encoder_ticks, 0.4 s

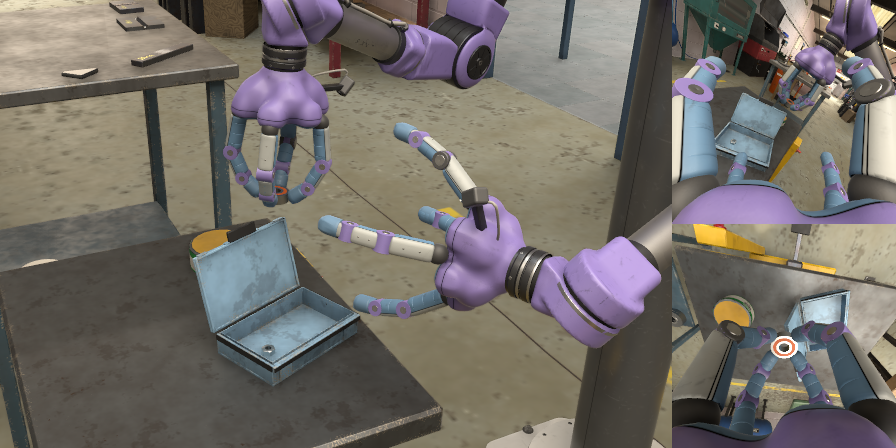R joints 21 7 95 61 -143 21, 596 -319 185, 8 -4 -100, 82 57 4, 35, tips 0 -28 178, 28 0 178, 0 27 178, -26 0 178. L joints 21 -8 60 115 -96 92, 620 -87 226, 11 -99 2, -31 -1 95, 195, tips 0 110 179, 110 0 179, 0 -110 178, -110 0 179. Camera 1312 507 683, -64 -62 -45, -70 71 1
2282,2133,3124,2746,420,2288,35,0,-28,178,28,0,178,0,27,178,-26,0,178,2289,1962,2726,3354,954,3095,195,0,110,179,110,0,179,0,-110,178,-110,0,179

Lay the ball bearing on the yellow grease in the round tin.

2280,2258,3033,2785,543,2285,20,0,-20,174,14,-1,171,2,16,173,-16,0,173,2289,1961,2726,3354,955,3094,195,0,110,179,110,0,179,0,-110,178,-110,0,179
